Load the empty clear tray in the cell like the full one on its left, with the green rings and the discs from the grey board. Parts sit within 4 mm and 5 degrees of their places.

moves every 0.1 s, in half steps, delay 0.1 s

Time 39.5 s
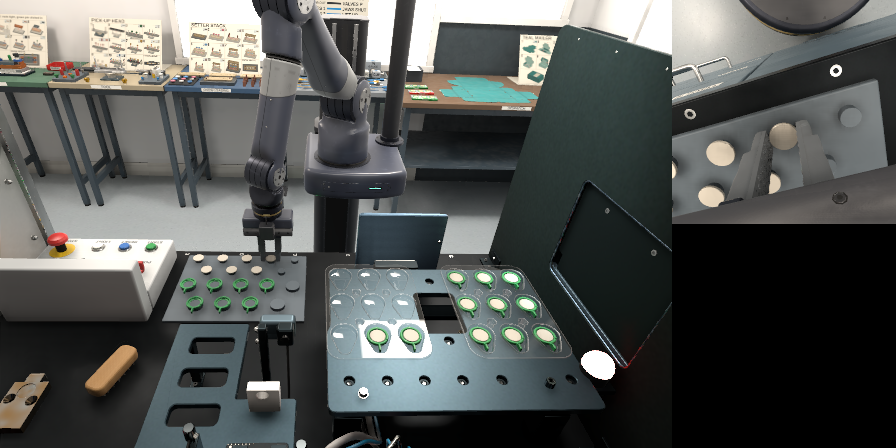C534 R466658443500600500600500502024e477517461

R501472456
R502480434
R501490422
R503496422
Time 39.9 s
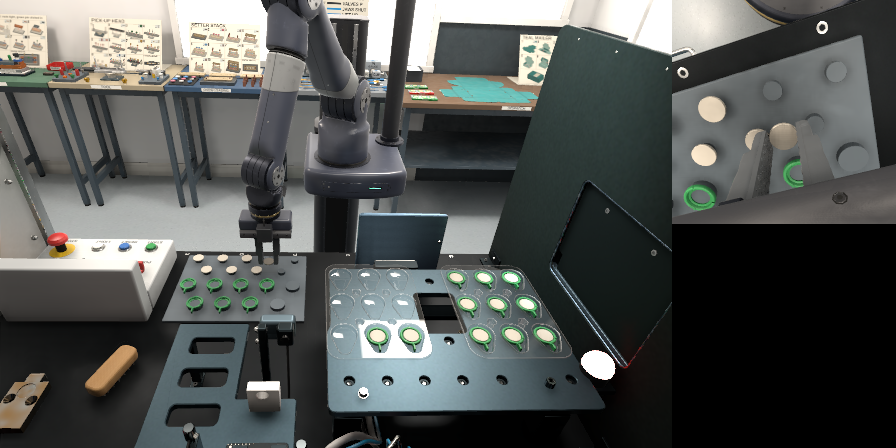C534 R467653432500600500600500502024e481515461

R502500438
R501500460
R501500480
hold
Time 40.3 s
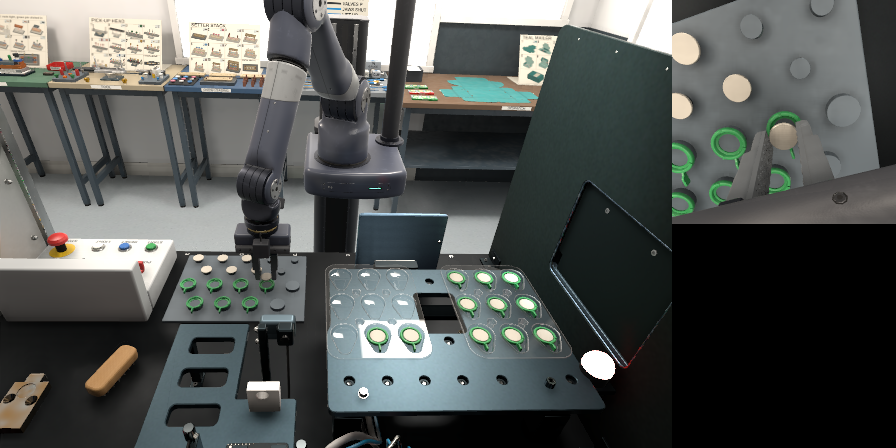C534 R467653420500600500600500502024e483519456

hold
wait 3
R498498502
hold
hold
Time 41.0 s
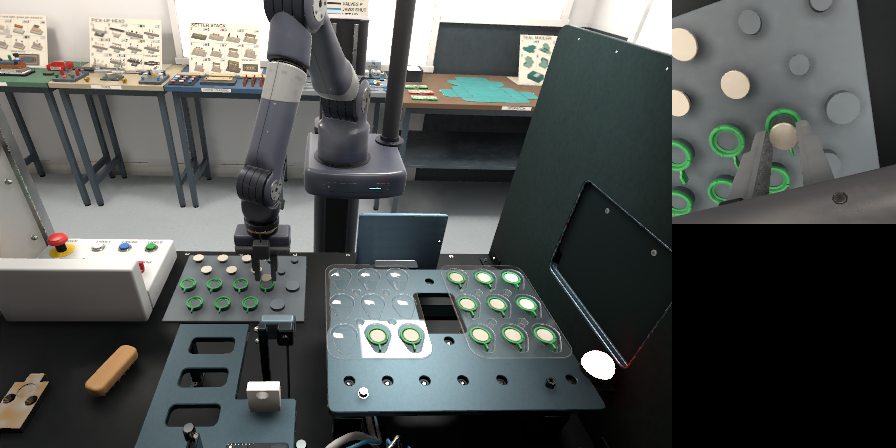C534 R467653420500600500600500502024e483519456

hold
R502510504
R502518504
R500518502
R500510500
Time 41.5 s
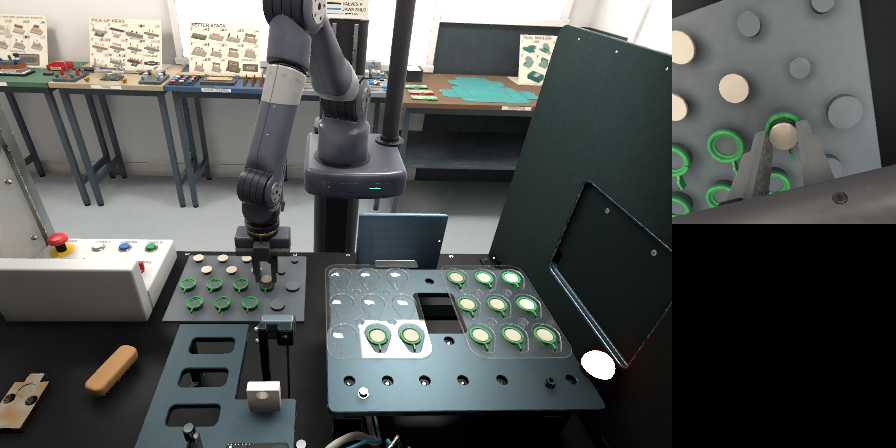C534 R467655420500600500600500502024e483521455

R500504502
R500500502
hold
hold
R500500502500500500506
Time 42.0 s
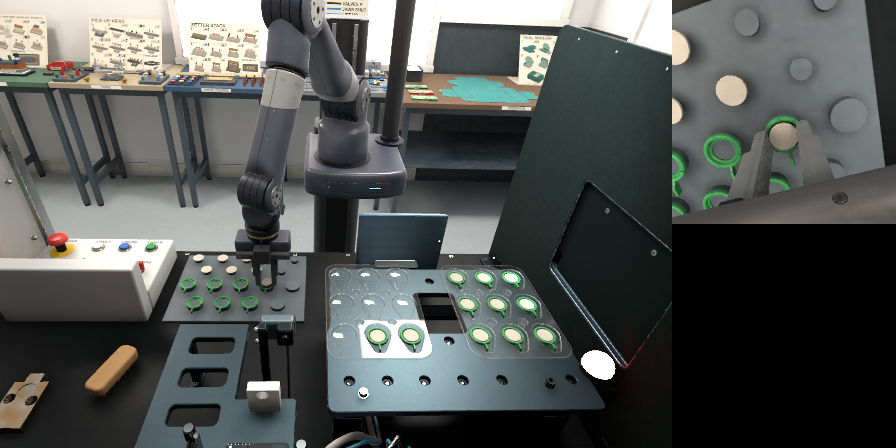C534 R467657420500600500600500502024e482522454

hold
hold
R500498500
hold
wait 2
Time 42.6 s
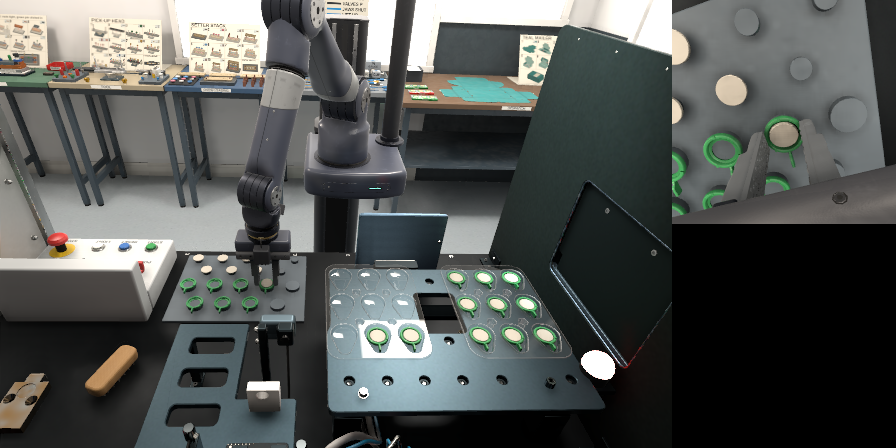C534 R467657420500600500600500502030e482522454

R500500502
hold
hold
hold
R500500502498500500492
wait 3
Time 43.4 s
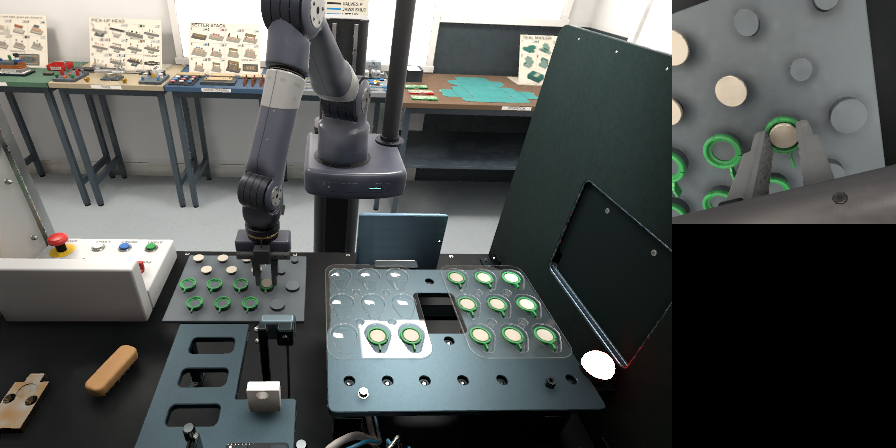C534 R467657420500600499600500502024e482522454

hold
hold
R500498500
R500498498
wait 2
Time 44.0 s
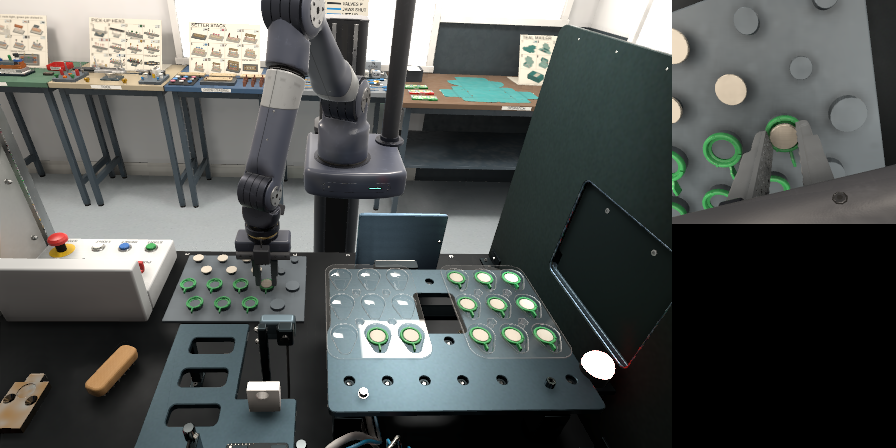C534 R467657420500600500600500502024e482522454

hold
R500500500500500500506
hold
hold
hold
R500498502
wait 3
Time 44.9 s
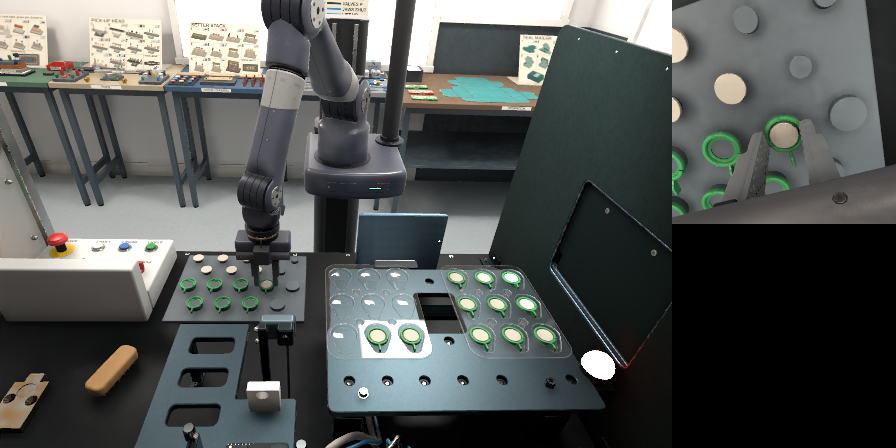C534 R467657420500600500600500502030e482522454

R499496492500500500496
R501494482500500500487
R502498474500498500500
R502500474500496500494
R503500480
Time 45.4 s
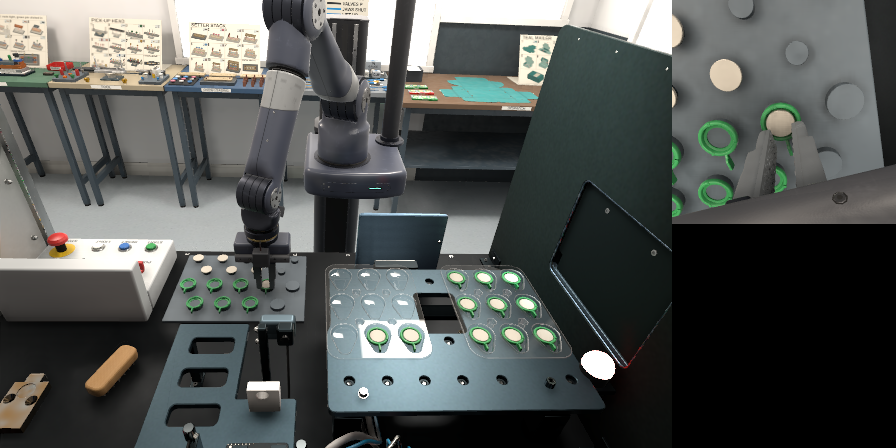C534 R467656416500600500600500503017e483523453

R501500490
R500500496
hold
hold
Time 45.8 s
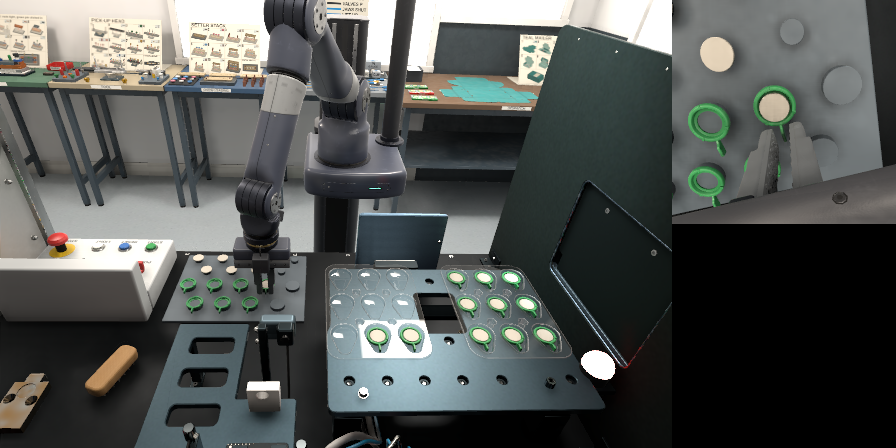C534 R467656413500600500600500504013e483524452

R500500502500500500487
hold
hold
hold
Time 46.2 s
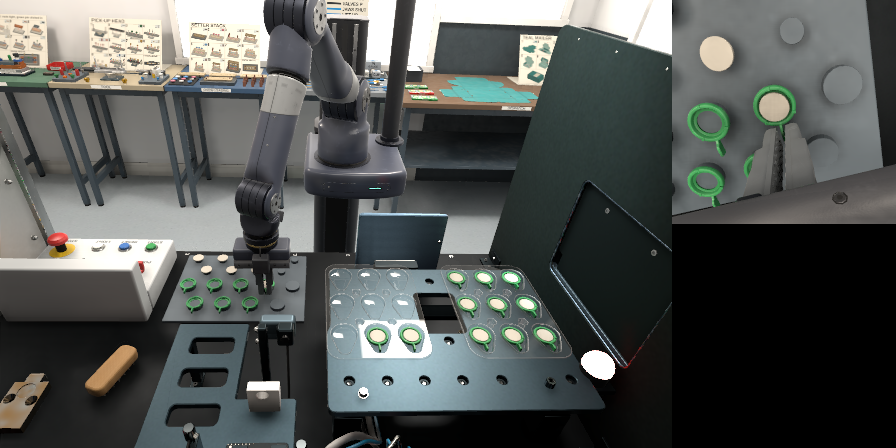C534 R467657413500600500600500504002e483524452

hold
hold
R502476500
R506454496
R515430483
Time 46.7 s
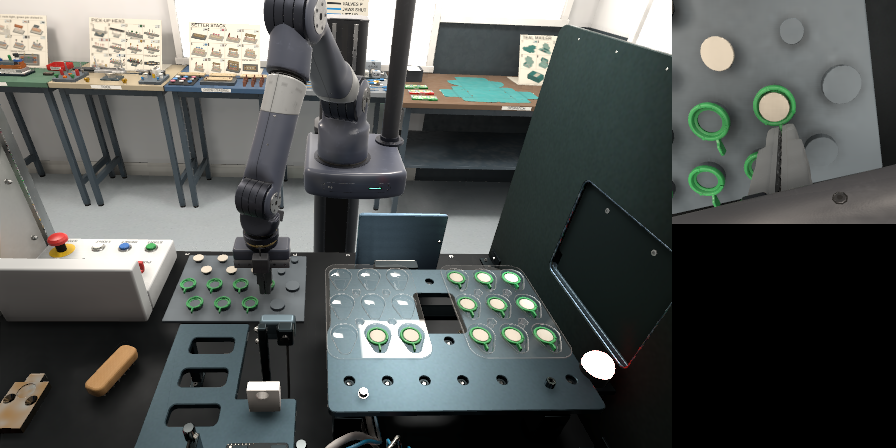C534 R467655413500600500600500504001e484523453

R524416466500502500500
R533416450
R540424441
R546430433
